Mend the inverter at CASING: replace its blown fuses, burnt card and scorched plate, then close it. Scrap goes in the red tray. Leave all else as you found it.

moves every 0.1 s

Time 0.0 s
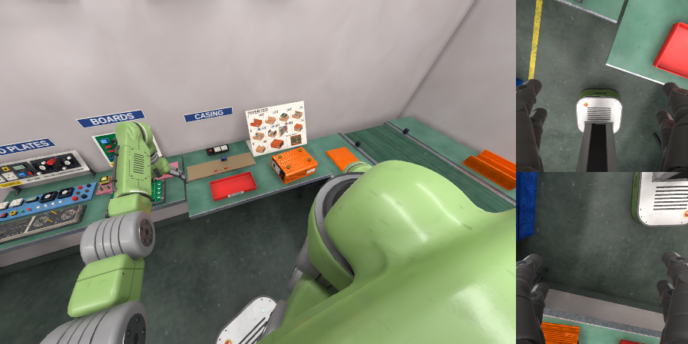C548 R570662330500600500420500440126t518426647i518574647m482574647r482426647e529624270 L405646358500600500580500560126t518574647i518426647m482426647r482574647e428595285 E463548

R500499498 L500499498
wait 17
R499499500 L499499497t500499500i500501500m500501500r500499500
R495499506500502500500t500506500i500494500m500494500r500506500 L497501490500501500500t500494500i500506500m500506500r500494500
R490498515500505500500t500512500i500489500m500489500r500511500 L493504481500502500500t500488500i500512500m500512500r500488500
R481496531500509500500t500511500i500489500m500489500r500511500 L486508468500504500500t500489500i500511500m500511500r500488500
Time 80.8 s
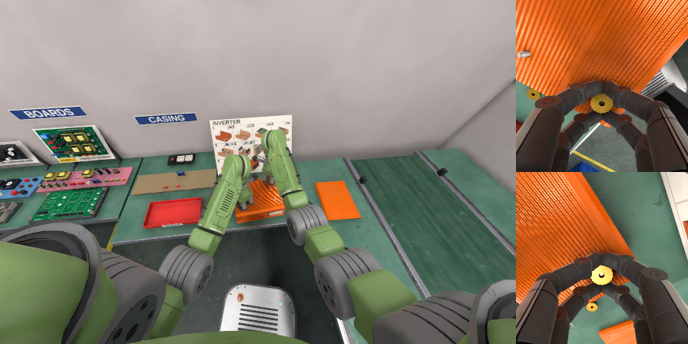C552 R513675370500600500537500593000t519494647i518506647m482505647r482493647e532625296 L481675339500600500568500427000t518506647i518494646m482495647r482507646e456622266 E507552

R500499499500481500500t500509496i500488495m500487494r500511495 L500499499500481500500m500518491r500483492
R500499498500467500500t500510495i500485493m500485492r500514493 L500499499500467500500i500516492
R500499498500454500500t500512494i500483492m500483491r500516492 L501499498500454500500
R500499498500448500500i500482490m500482490r500517491 L501499498500448500500t500487494i500517491m500519490r500483491
R501499499500446500500t500514493i500479489m500480489r500519490 L500499499500447500500t500486493i500519490m500521489r500480490
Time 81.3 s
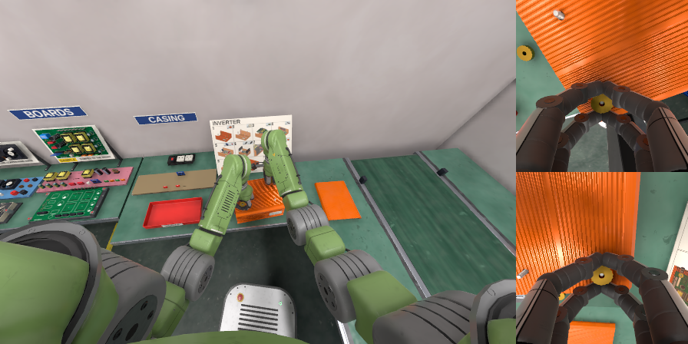C552 R512675369500600500472500596000t519495647i518506647m482504647r482493646e532625295 L481675339500600500599500485000t518506646i518495646m482495647r482506646e456625267 E507552

R501499499500446500500t500515492i500477488m500478488r500521489 L500499499500446500500t500484492i500521488m500523487r500478488
R501499498500446500500t500516491i500476486m500476486r500523487 L500499499500446501500i500522488m500524486
R501499499500446500500m500477486 L501499499500446501500
R501499499500446500500i500476487 L501499499500446500500
R501499499500445500500 L500499499501445500500
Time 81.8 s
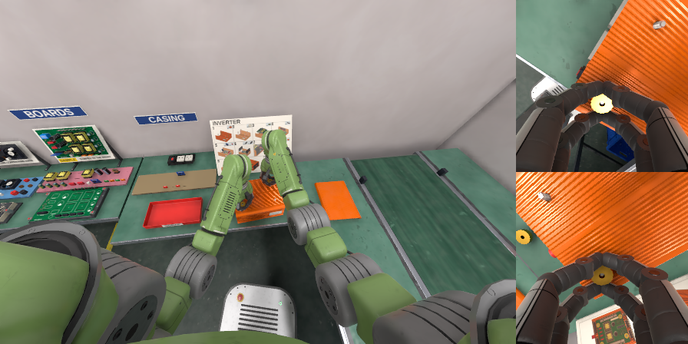C552 R512675370500600500404500527000t519496646i518506647m482504646r482493646e532623295 L481675339500600500565500576000t518505646i518495646m482496647r482506646e456630268 E507552

R500499499500445500500e500498501 L500499499500445500500
R500499499500446500500 L500499499500446500500
R501499499500446500500 L500499499500446500500
R501499499500446500500 L500500499500446500500
R500499499500446500500 L500499499500446500500e501502504
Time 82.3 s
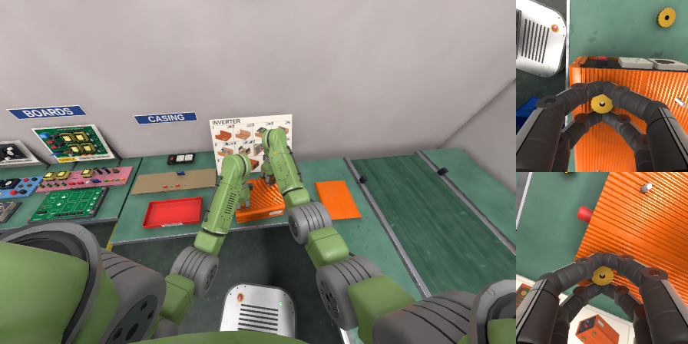C552 R512674370500600500427499431000t519496646i518506647m482504646r482493646e532620295 L481674339500600500468500595000t518505646i518495646m482496647r482506646e457635269 E507552

R500499499501446500500e500496500 L500499499499446500500e501497502
R501499498501446500500e500502500 L500500499500446500500e500497501
R501499498500446500500 L500500499500446500500
R500499499500446500500e500491501 L500499499500446500500
R500499499500446500500 L500499499500446500500
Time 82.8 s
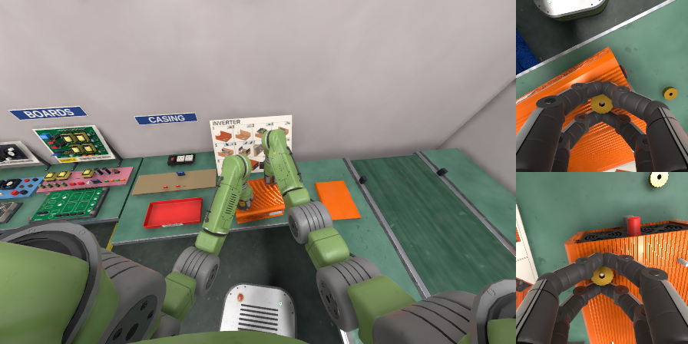C552 R512676370500600500520500402000t519496646i518506647m482504646r482493646e532619295 L481675339500600500403500523000t518505646i518495646m482495647r482506646e457637269 E507552

R501499499501445500500 L500499499500446500500
R501499499501446500500 L500500498500446500500
R501499499500446500500 L500500499500446500500
R500499499500446500500m500478487 L500499499500446500500
R500499499500446500500 L500499499500446500500
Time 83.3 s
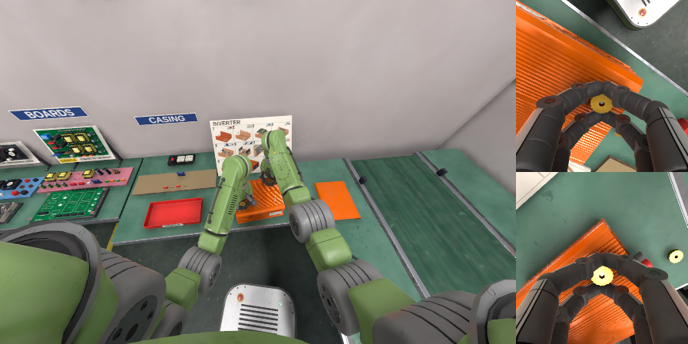C552 R512676370500600500594500466000t519496646i518506647m482504646r482493646e532616295 L481676339500600500429500429000t518505646i518495646m482495647r482506646e457641271 E507552

R501499499500446500500 L500500499500446500500
R501499499500446500500 L500499499500446500500
R500499499500452500500t499512493i500480489m500482489r500519490 L500499499500452500500t500488493i500517490m500519489r500482490
R500499499500461500500t500502498i500493496m500495496r500507496 L500500499500461500500t500498497i500505496m500506495r500494496
R501499499500473501500t500492500i500505499m500507500r500495500 L500499499500474500500t500506500i500494500m500494499r500506500
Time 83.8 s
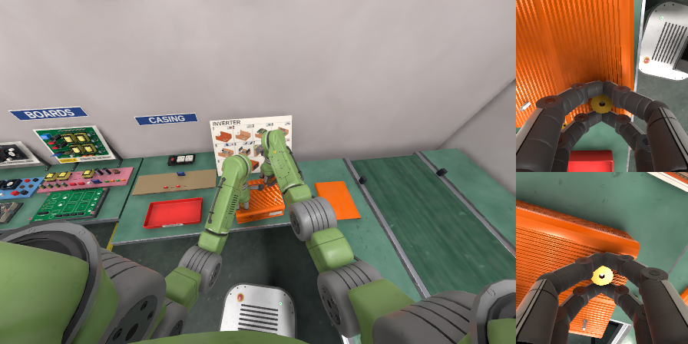C552 R512676370500600500585500553000t519495646i518506647m482504646r482493646e532612295 L481676339500600500513500401000t518506646i518495645m482495646r482506646e457641271 E507552

R501499499500486500500t500491500i500508500m500510500r500493500 L500499498500486500500t500508501i500491501m500491500r500508501
R500499498500502500500m500509501 L500499498500502500500
R500499498500517500500t500496501i500505501r500496501 L500499499500517500500i500493501
R500499499500533500500 L500500499500533500500i500497500
R500499499501546500500r500499500 L501499499501546500500i500499500r500501500
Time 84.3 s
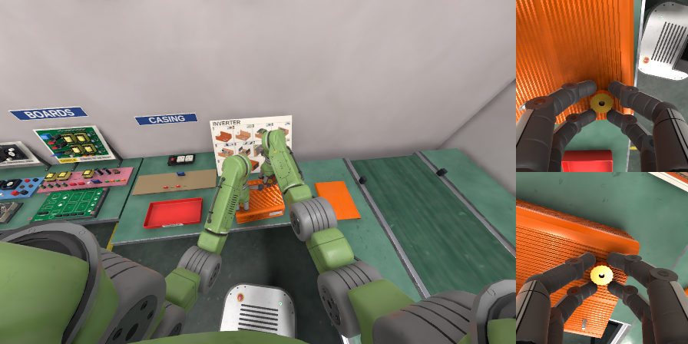C552 R512676370500600500591500541012t519486647i518514647m482514647r482486647e532613295 L481676339500600500498500400013t518514647i518485646m482486646r482513647e457640271 E507552

R500499499500553500500 L501499499500553500500
R500500498500555500500 L500499499500555500500
R501499499500555500500 L500499499500555500500
R501500498500555500500 L500499499500555500500
R500499499500555500500 L500500499500555500500
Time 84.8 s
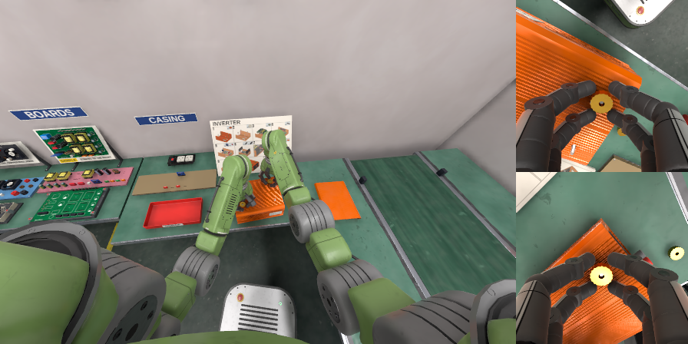C552 R513676369500600500583500444012t519486647i518514647m482514647r482486646e532617295 L481676339500600500414500450013t518514647i518485646m482486646r482514646e457636269 E507552

R500499499500555500500 L500500499500555500500
R500498499500555500500 L501499499500555500500
R501499499500555500500 L501499499500555500500
R500500499500555500500 L500499498500555500500
R500500499500556500500 L500499498500555500500
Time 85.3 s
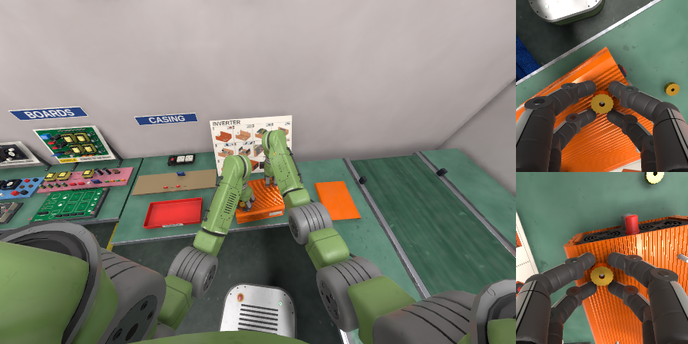C552 R512676370500600500493500400012t519486647i518514647m482514647r482486646e532620295 L481676339500600500413500549013t518514647i518485646m482486646r482514646e456632268 E507552

R500499499500555499500 L500499499500555500500
R501499498500555500500 L500500499500554500500
R500499499500555500500 L501500499500555500500
R501499499500555500500 L501499499500555500500
R500499499500555500500 L500499499501555500500
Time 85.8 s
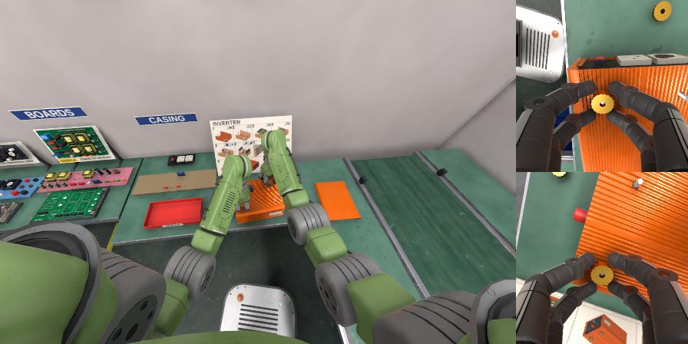C552 R512676370500600500410500455012t519486647i518514647m482514647r482486646e532623295 L481676339500600499498501600013t518514647i518485646m482486646r482514646e456627267 E507552

R501500498500555500500 L500499499501555499500
R500499499500555500500 L500499499500555500500
R500499499500555500500 L500499499500555500500
R501499499500555500500 L500500499500555500500e500499501
R501499499500555500500e500503502 L500499499500555500500
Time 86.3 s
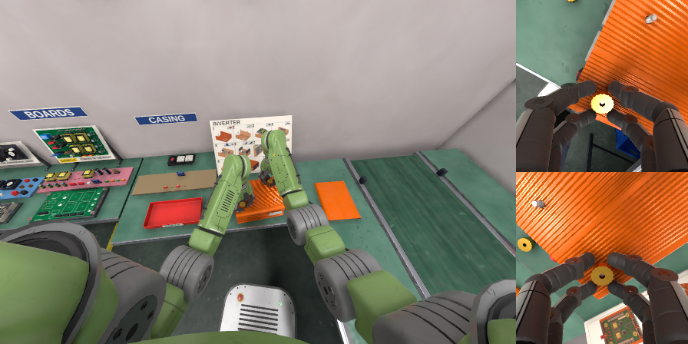C552 R513675370500600500416500554012t519486647i518514647m482514647r482486646e532625296 L481675339500600500585500553013t518514647i518485646m482486646r482514646e456623267 E507552

R500499499500555500500e500498502 L501499499500555500500e500502501
R500498499501555500500t500502500i500499500m500499500r500501500 L501499499501555500500t500498500m500501500r500499500
R500501497500555500500t500506500i500495500m500495500r500505500e500502499 L500500498500555500500t500494500i500504500m500505500r500495500e500502500
R500498499500555500500 L500498499500555500500
R501499499500547500500t500506500i500495500m500495500r500505500e500498502 L500500499500547500500t500494500i500505500m500505500r500495500e500499501
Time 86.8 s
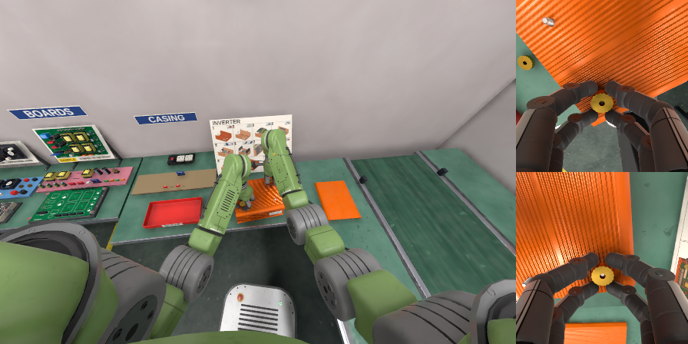C552 R512675370500600500504500600004t519490647i518511647m482511647r482489647e532625296 L481675339500600500589500454006t518510647i518488646m482489647r482511647e456622266 E507552

R501500499501535500500t500506500i500494500m500495500r500505500 L500500499500535500500t500494500i500505500m500505500r500495500
R501500499501520500500i500495500m500495500r500505500 L501499499500520500500t500499500i500505500m500505500r500495500
R500499499500508500500t500502499i500497499m500497499r500502499 Li500505500m500504500r500496500
Rt500509496i500488495m500489495r500510496 L500499499500501500500t500496499i500503499m500503499r500497499
Rt500510495i500486493m500487494r500512494 Lt500489496i500511495m500512494r500488494
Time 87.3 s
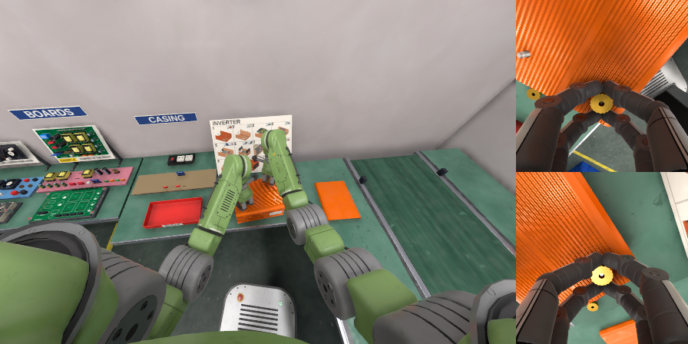C552 R512675370500600500538500592000t519495647i518507647m482506647r482493646e532625296 L481675339500600500568500427000t518507647i518493647m482493647r482507647e456622266 E507552

R501499498500499500500i500487494m500489495r500511495 Lt500486494i500515492m500516491r500484491
R501499498500491500500i500486493m500488494r500513494 L500500499500492500500t500491496i500511495m500511495r500489495
R500499499500481500500t500511495i500484492m500486493r500515493 L500499499500481500500t500490495i500513494m500511495r500489495
R500499499500468500500t499510496i500486494m500488495r500512495 L500499499500467500500t500488494i500515492m500513493r500487493
R501499499500456500500t499511495i500484492m500486493r500515493 L500499499500455500500m500514493
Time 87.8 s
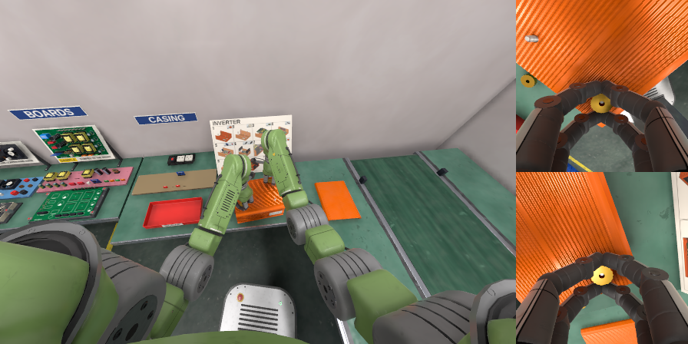C552 R512675370500600500511500599000t519496647i518507647m482505646r482494646e532625296 L481675339500600500586500448000t519504647i518493646m482496646r482503645e456623267 E507552

R501499499500449500500t500513494i500481491m500484492r500517492e500501501 L500499499501450500500i500516492r500486493e501504502
R500499499500448500500t500514493i500479489m500481490r500519490 L500499499501448500500t500486492i500518490m500517491r500484491
R500499499500448500500t500515491i500477487m500479488r500521488e500498501 L500499499500448500500t500485491i500520489m500519489r500482490e501512504
R501499499500448500500t500516491i500475486m500478487r500523487 L500499499500448500500t500484491i500522488m500521488r500480489
R501499498500448500500 L500499499500448500500t499483491
